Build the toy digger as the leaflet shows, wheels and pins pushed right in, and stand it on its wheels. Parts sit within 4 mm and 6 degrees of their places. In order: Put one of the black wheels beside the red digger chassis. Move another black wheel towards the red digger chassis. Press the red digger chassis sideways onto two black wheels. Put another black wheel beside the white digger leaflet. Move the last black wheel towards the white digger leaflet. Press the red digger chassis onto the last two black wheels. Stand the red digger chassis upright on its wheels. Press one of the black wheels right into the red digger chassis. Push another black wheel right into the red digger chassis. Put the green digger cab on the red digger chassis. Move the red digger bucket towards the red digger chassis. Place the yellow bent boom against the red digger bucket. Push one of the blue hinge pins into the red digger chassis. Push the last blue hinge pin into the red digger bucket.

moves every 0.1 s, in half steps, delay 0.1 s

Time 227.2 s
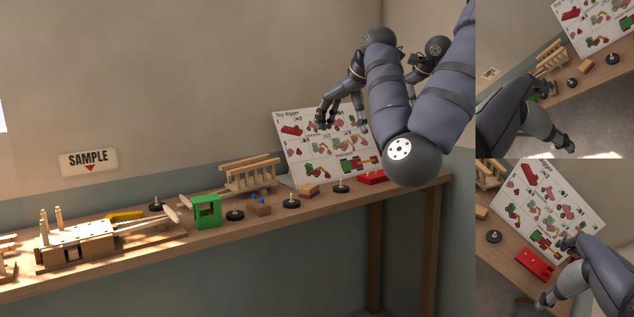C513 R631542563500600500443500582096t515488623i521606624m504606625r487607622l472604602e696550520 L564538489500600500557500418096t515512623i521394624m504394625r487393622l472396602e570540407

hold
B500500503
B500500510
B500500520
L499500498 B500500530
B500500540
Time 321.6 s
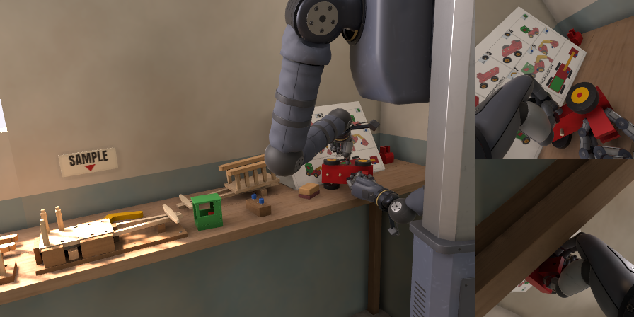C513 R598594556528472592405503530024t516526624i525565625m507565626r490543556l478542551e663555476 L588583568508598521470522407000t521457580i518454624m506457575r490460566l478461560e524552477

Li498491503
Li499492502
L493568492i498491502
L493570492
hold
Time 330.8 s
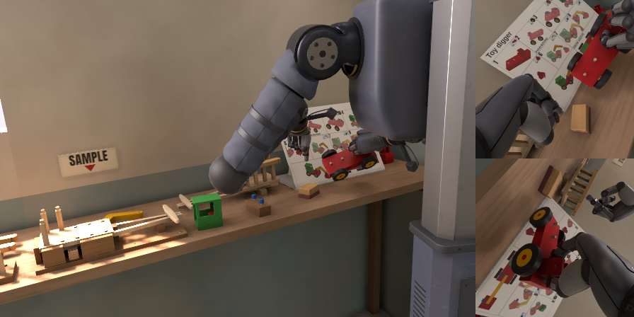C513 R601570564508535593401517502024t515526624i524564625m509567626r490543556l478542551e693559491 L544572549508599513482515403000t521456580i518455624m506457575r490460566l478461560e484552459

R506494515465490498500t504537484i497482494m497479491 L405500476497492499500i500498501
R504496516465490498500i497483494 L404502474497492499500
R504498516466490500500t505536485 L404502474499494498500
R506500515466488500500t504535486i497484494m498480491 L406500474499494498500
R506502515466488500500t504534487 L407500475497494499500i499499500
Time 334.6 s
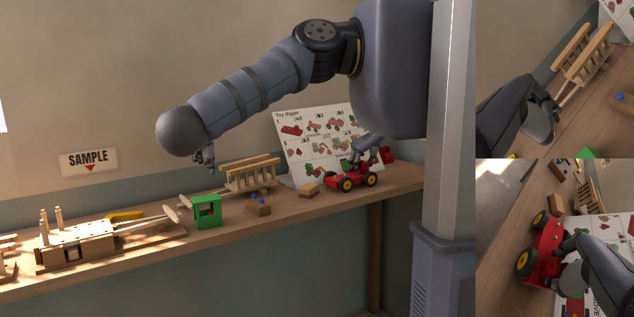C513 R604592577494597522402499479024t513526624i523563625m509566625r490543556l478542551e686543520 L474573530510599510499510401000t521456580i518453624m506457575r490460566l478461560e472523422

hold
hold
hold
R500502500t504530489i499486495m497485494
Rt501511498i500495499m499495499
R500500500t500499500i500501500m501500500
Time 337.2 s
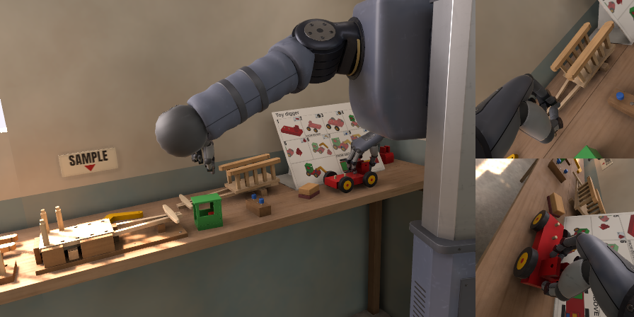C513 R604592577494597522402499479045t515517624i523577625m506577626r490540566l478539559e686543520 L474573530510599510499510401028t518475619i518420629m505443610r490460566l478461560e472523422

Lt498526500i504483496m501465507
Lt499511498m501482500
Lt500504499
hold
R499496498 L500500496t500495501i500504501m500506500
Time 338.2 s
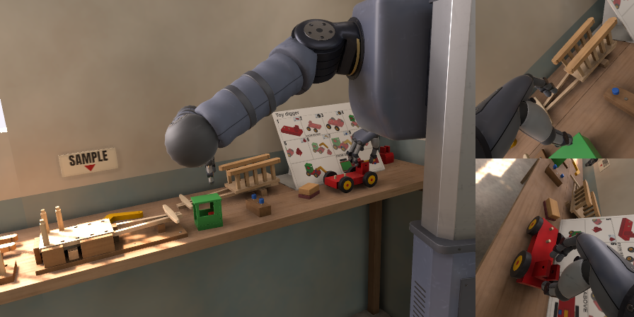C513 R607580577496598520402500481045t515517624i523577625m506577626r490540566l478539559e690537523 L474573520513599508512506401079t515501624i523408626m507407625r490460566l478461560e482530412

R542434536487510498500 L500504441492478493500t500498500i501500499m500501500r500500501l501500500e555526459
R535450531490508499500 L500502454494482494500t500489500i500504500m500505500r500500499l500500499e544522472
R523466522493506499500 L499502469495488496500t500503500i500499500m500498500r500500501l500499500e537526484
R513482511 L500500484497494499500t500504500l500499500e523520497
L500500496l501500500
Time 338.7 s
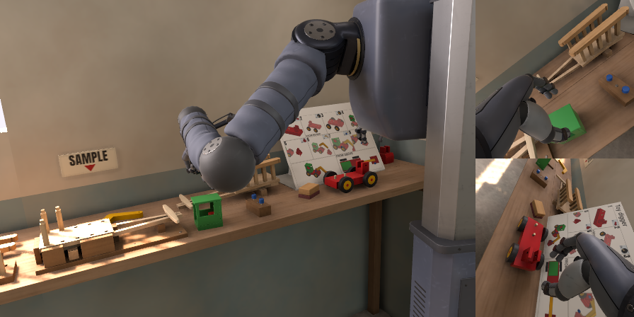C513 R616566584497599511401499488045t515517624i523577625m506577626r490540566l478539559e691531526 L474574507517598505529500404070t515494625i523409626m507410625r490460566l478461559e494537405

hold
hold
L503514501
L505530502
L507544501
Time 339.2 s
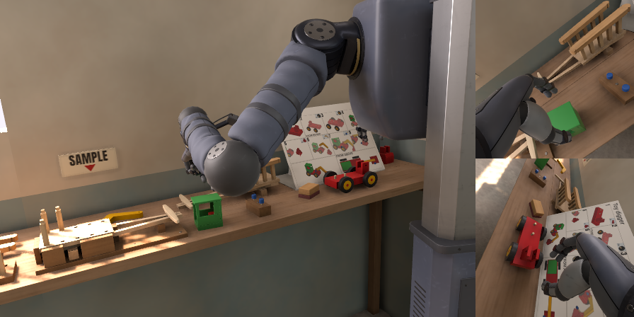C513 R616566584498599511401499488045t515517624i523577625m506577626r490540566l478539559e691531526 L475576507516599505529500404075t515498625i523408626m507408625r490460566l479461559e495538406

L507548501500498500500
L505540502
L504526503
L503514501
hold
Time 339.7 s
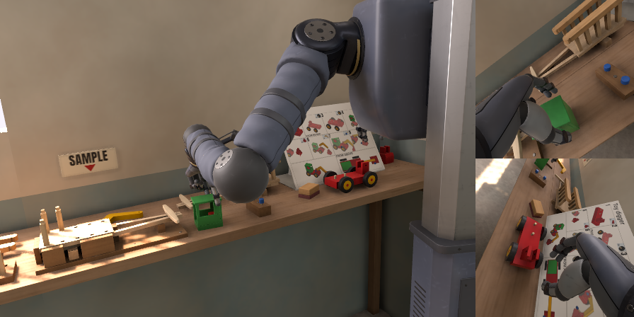C513 R616566584498599511401499488045t515517624i523577625m506577626r490540566l478539559e691531526 L476586508516599505530500404075t515498625i523408626m507408625r490460566l479461559e498541406

hold
hold
Lt500494500i500507500m500508500
Lt500491500i500510500m500512500
Lt500491500i500510500m500512500
Lt500491500i500511500m500511500
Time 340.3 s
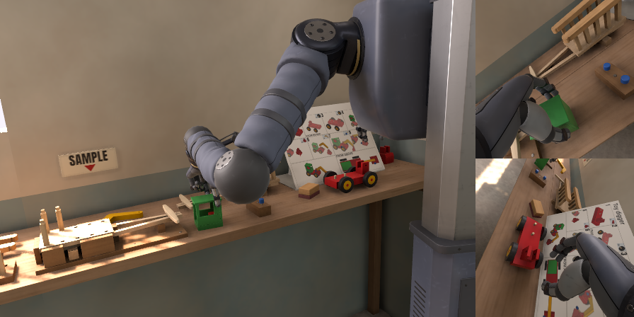C513 R616566584498599511401499488045t515517624i523577625m506577626r490540566l478539559e691531526 L476586508516599505530500404057t515490625i523417626m507419626r490460566l479461559e498541406

Lt500492500i500504500m500505500
Lt500504500m500499500
Lt501486498i500507499m499508498r500499498l500500499
Lt502468493i499516497m499517495r500500497l500500497
Lt504455486i498522495m499523492r500500497
Li498522495r500500497l501500497
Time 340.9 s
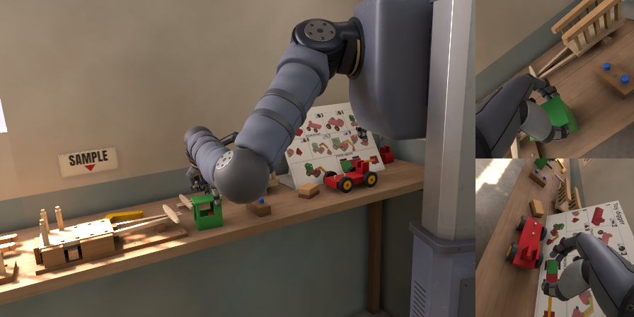C513 R616566584498599511401499488045t515517624i523577625m506577626r490540566l478539559e691531526 L476586508516599505530500404050t516487625i524422625m506422625r490460564l479461557e498541406

R496494502499504498500 L501484502t503455485i498526494m499525492r500500497
R489486506497514499500 L504456503500504500500r500500497l501499498
R482484510496522500500 L514444509500512500500t503456486i498525494r500500497l500500498
R478488514494526501500 L529454516500526500500t503460488i498522495m500522493l500500498
R475498516494530501500 L537464523500534500500t502465491i498518496m500518494r500499497l500500498
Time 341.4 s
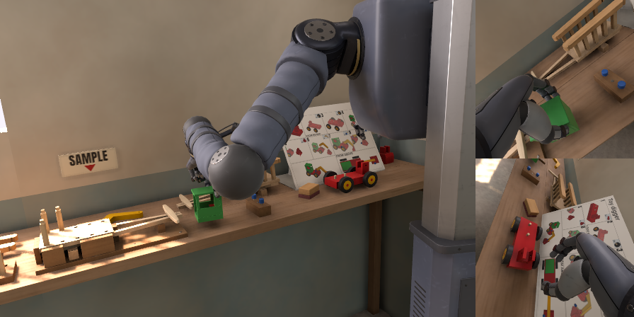C513 R613563585499600509400499499045t515517624i523577625m506577626r490540566l478539559e689530528 L478577509517599504523500403049t515488625i524423626m505423625r490460560l479460554e492538407

R475508516496532500500 L542468527500536500500t501471494i499515497m500516496l500499498
R475514516496532500500 L544470526500538500500t501474495i499514497m500514496
R474518514494532501500 L543472525499538498500t501475496i499513498r500499499l500499499
R475526513495530503500 L543474525499536498500t501476496i499512498m500513496l500499499
R477536512496528502500 L543478525500536500500t502468493i498515497m500516495r500499499
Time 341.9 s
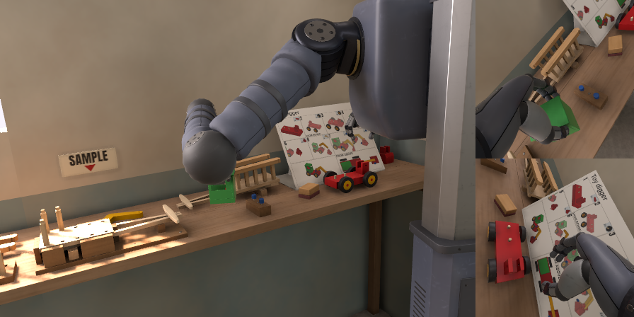C513 R606566590500600503404499529045t515517624i523577625m506577626r490540566l478539559e684533529 L490569516517599497488499401050t515489624i524423625m506423626r490459557l478459551e480532416

R482538512496524500500 L543482525502536499500t503459489i498520496m499520494r499499499
R487532509497518499500 L543486525502536499500t504454486i498523495m499523492r499498499
R493520504500510500500 L543488525500538500500t504453485i498523494
R496508502 L543488525500538500500m499523492
R500502500500500500500 L544488526499536498500t503456487i498522495m499522493
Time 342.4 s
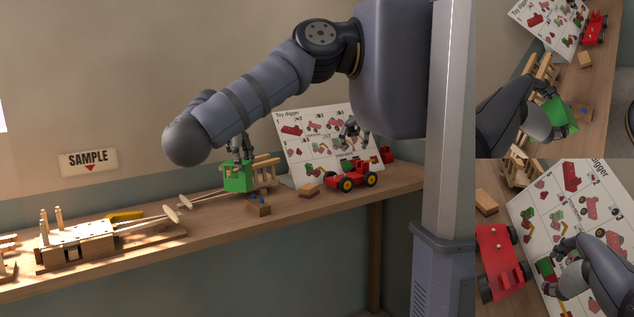C513 R602574592500600500411500545045t515517624i523577625m506577626r490540566l478539559e681536528 L502565522515599492454500411049t515488624i524424625m506423625r490457556l478458551e470526430

L544490526499536498500t503461489i498520495m499520493
L543492525502536499500t502465492i498517497m500518495
L545492524502536499500t502469494i498515497m500516496
L542492523500536500500t502472495i499514498m500514496
L537494523500532500500t502474496i499513498e490490565
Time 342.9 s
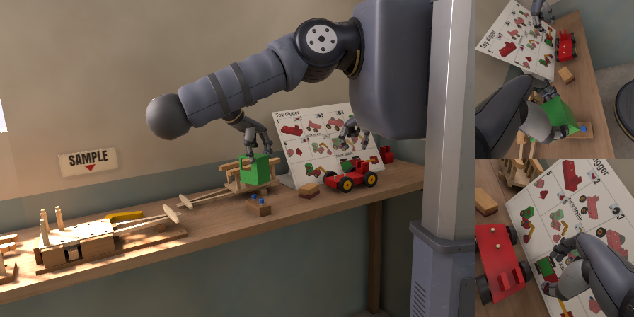C513 R602574592500600500411500545045t515517624i523577625m506577626r490540566l478539559e681536529 L514563529511598487426499433050t515488625i523423626m507423626r490457556l478458551e461514449

L536494521502530499500t502475496i499512498m500513496e510540556
L540494524501532497500t502470494i499514497m499515495
L543494525502536499500t503462491i498518496m499519494
L546494525500538500500t504455487i498522495m499522493
L546494525500536500500t504453485i498523494m499523492
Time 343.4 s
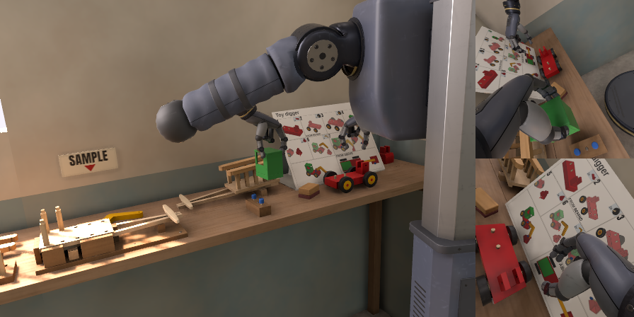C513 R602574592500600500411500545045t515517624i523577625m506577626r490540566l478539559e681536529 L524562535507599484408500460050t515488624i523424626m506424625r490457556l478458551e467528468

L546496525500536500500
L545498524500536500500t504455486i498522494m499522492
L545498524502536499500t504458488i498521495m500521493
L543498525502536499500t503463491i498518496m500519494
L542498523500536500500t503468493i498515497m499516495
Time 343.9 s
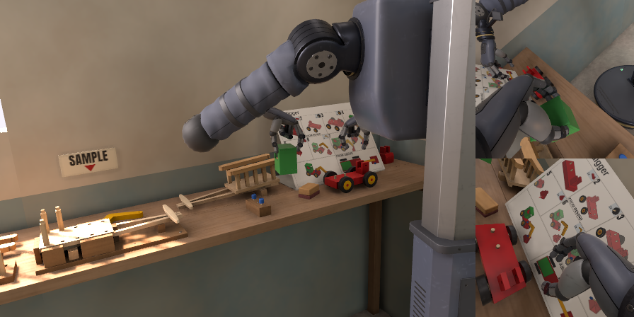C513 R602574592500600500411500545045t515517624i523577625m506577626r490540566l478539559e681536529 L536561542501598483400500494049t515488625i524424626m507424625r490457556l478458551e478536488

L545498524500538500500t502472495i498513498m499514496
L545500524500538500500t502475496i499512498m499513497
L545502524500536500500t501476496i499512498m500512497e540490562
L544502522500536500500t502474495m500513496e532474560
L544502522502536499500t502465492i498517496m500517494e531464561
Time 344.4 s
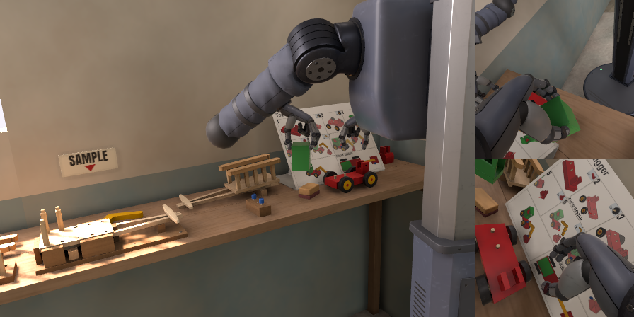C513 R602574592500600500411500545045t515517624i523577625m506577626r490540566l478539559e681536529 L548561549495598483404500529050t515489624i523424626m507423626r490457556l478458551e489535506

L545504524502536499500t503457488i498521495m499522493e536466558
L545504524500536500500t504453485i498523494m499523492e542468557
L544506522500536500500e544466556
L542510523500536500500t504454486e546464552
R500498500 L542514523502536499500t503457488i498521495m499521493e553468548
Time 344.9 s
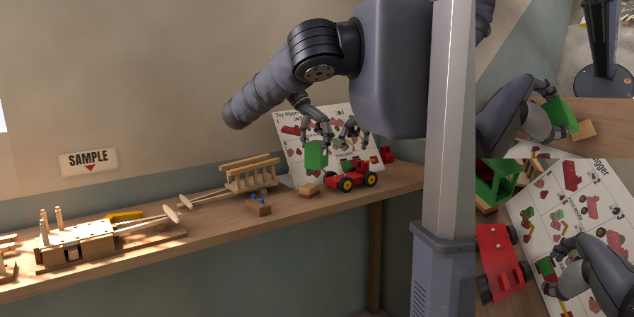C513 R602575592500600500411500545045t515517624i523577625m506577626r490540566l478539559e681536529 L560563555489598486421500561049t515488624i523424625m507424626r490457556l478458551e501525521

L544518522502536499500t503462490i498519496m499519494e561472545
L544520522500536500500t502467493i499516497m499516495e566472542
L544520522500536500500t502472495i499514498m499514496e571472539
L541520521502534499500t501474496i499512498m500513497e570478533
L536518519502530499500t501476496m500512497e566482526
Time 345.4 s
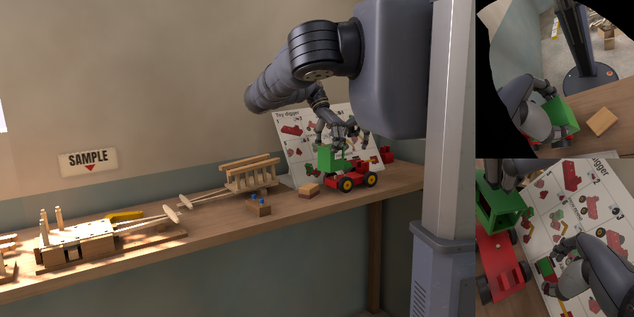C513 R602574592500600500411500545045t515517624i523577625m506577626r490540566l478539559e681536529 L572568562485598490446501584050t515489625i523424626m506424626r490457556l478458551e519518532

L526512515502524499500t501475496e551482518
L518508508500516500500t502465492i499516496m499517494e539486513
L509504504500508500500t504457488i498521495m499521493
Lt504453485i498523494m499523491
hold
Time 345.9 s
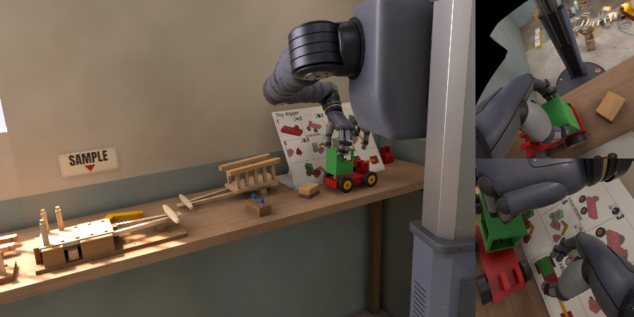C513 R602574592500600500411500545045t515517624i523577625m506577626r490540566l478539559e681536529 L577571565484598493461501592049t515488624i523424625m507424626r490457556l478458551e528515535

L499498498
Lt504457488i498521495m499521493
L499502494503498496500t503462490i498519496m499519494
L498504492502496492500t502467493i499516497m499517495
L497504495t502472495i499513498m500514496
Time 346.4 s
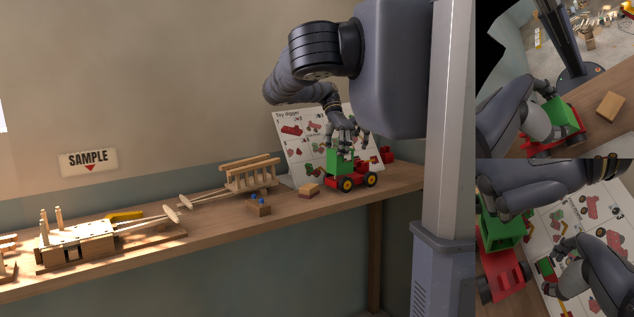C513 R603574592500600500411500545045t515517624i523577625m506577626r490540566l478539559e681536529 L577572564486599494460500592049t515488625i523424625m506424625r490457556l478458551e525516534

L497504499t502475496i499512498m500513497
L500506500t501477497i499511498m500512497
L502508499t501475496i499512498
L502508499t502464492i498516497m499517495
L500508500502500499500t504456487i498521495m499521492
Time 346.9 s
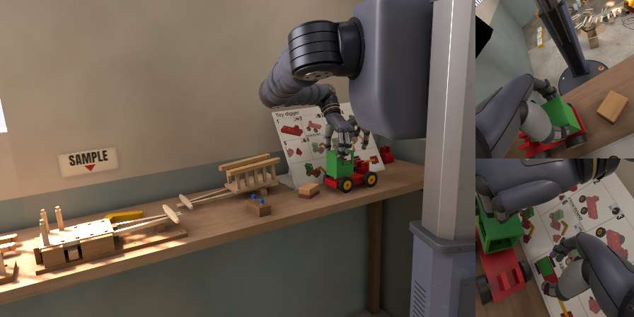C513 R603574592500600500411500545045t515517624i523577625m506577626r490540566l478539559e681536529 L577573564488599493459501591050t515489625i524424626m507424626r490457556l478458551e525517534

L500510500t504453485i498523494m499523491
L499510498t504453485
L499508498t504454485
L500506500t504457488i498521495m498522493
Lt503463491i498518496m499519494
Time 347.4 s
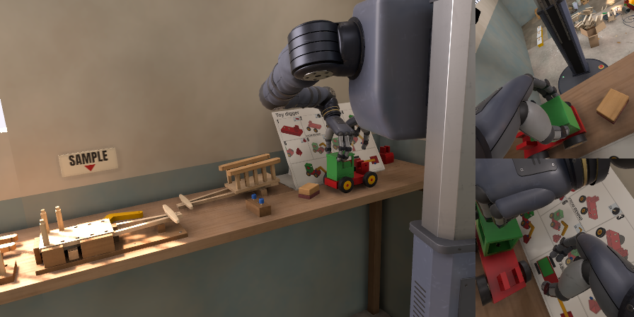C513 R602574592500600500411500545045t515517624i523577625m506577626r490540566l478539559e681536529 L577576564488599494459500591049t515488625i524424625m507424626r490457556l478458551e525518533

Lt503468493i499516497m499516495
Lt502473495i499513498m500514496
Lt502477496i499511498m499512496
Rt500495500i500505500m500505500 Lt501484498i499507499m500508498
Rt500487500i500514500m500513500 Lt500495500i500502500m500503500
Rt500487500i500513500m500513500 Lt500501500i500499500m500499500
Lt500501500i500498500m500498500
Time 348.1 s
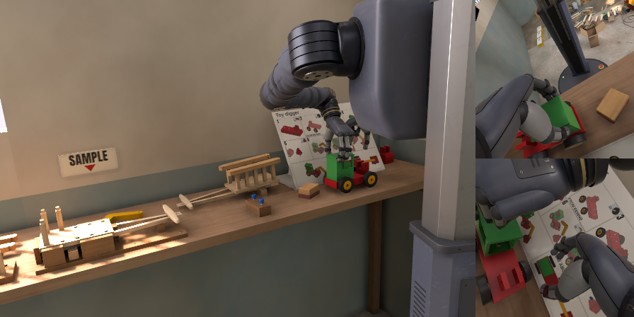C513 R602574592500600500411500545067t515506625i523589625m506588626r490540566l478539559e681536529 L577576564488599494459501591053t515491625i524423626m507423626r490457556l478458551e525518533

Ri500503500 Lt500502500i500497500m500497500
Lt500504500i500496500m500496500
Lt500509500i500488500m500489500r500501502l500501501
Lt500506500i500490500r500502506l501502505
Lt500502500r500501504
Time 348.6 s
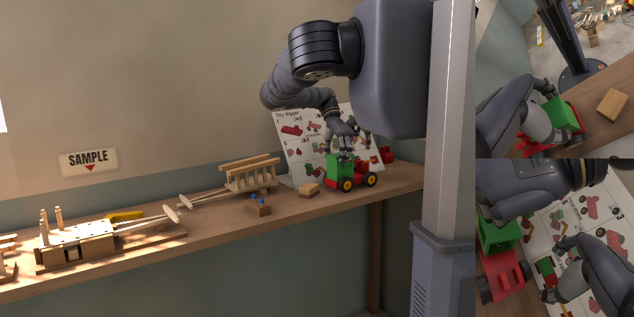C513 R602574592500600500411500545073t515503624i524591625m506591626r490540566l478539559e681536529 L577576564488599494459500591072t515498625i524411626m507412626r490458558l478460553e525518533

Lt500498500r500501506l500501503
R502498499500502500500 L500494500r500501505l501501503
R510496497499510503500 L507470501499498498500r500502503
R519494497499520507500 L517448498499496494500r500500502l501500502
R529490495500528509500 L533456489498490483500r500500501l500500502
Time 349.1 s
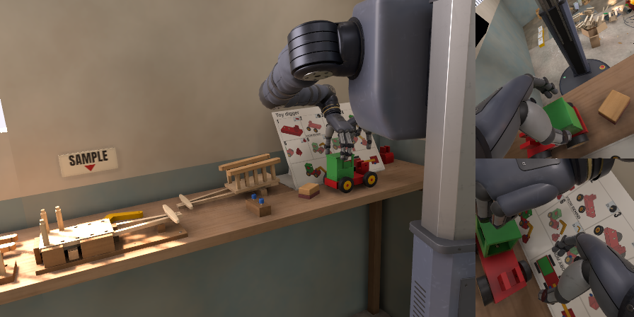C513 R604574592498600500414498552073t515503624i523592625m506591626r490540566l478539559e684537527 L579570564490599494458502591072t515497625i524410626m507410626r490460565l479461558e525517534

R533488494501532511500 L548472483496486472500
R532490496499534512500 L549482481495482469500e478518489
R531492499499534510500 L545484482494480467500
R532496505499534510500 L533482489495478469500
R531500511499534510500 L522480495495478471500
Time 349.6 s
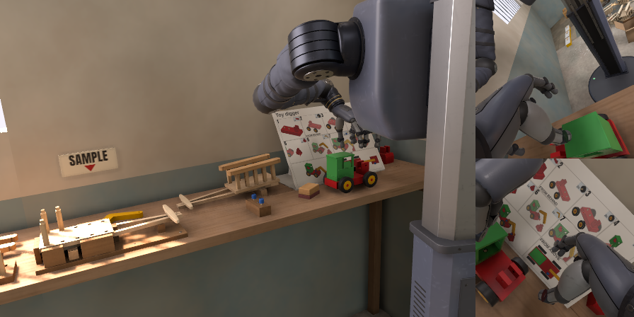C513 R613571591488599502436491576073t515503624i523592625m506591626r490540566l478539559e692540519 L592564559519598490446519582072t515497625i524410626m507410626r490460566l479462559e519522530

R530502513500534509500 L513478500496476472500
R530502513500534509500 L506478503495474473500
R532502517499534510500 L497478506493472474500
R530504518499534512500 L488480507494472476500
R529504521501534511500e506510485 L478484510495470478500
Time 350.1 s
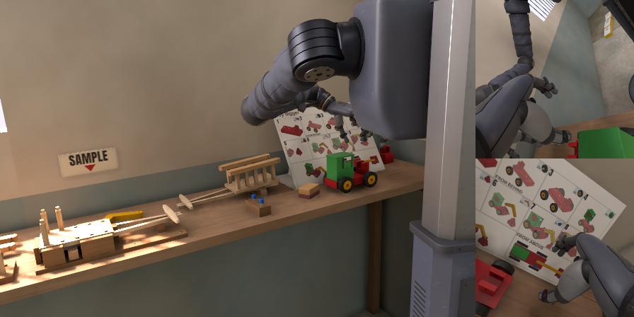C513 R621572596479598507465486593073t515503624i523592625m506591626r490540566l478539559e695543513 L594558560545589494434537565072t515497625i524410626m507410626r490460566l479462559e508529523

R529506521500534509500 L470486512494468481500
R529506521500534509500 L464488513493468483500e449514460
R529508521499534510500 L459490513493470483500
R530508522500534509500 L454492511493468483500
R529508525500534509500 L447496511491466484500
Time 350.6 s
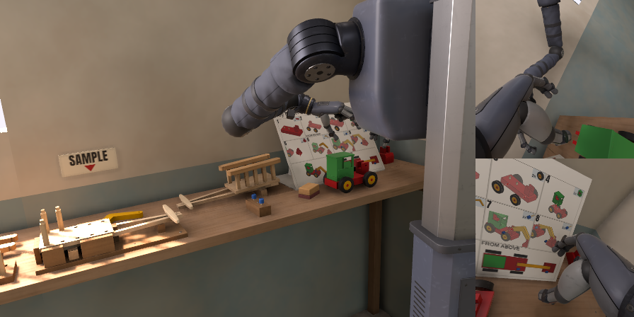C513 R629574602473595514498485599074t515503624i523592625m506591626r490540566l478539559e694547510 L584554564559580505425553540072t515497625i524410626m507410626r490460566l479462559e494534511

R528508526500534509500 L439500508492466486500
R528510526499534510500 L433504507493466488500
R528510526499534512500 L431506503492466489500e450500436
R529510528500534509500 L428508502491466491500
R530512529500534509500 L427510499491466491500
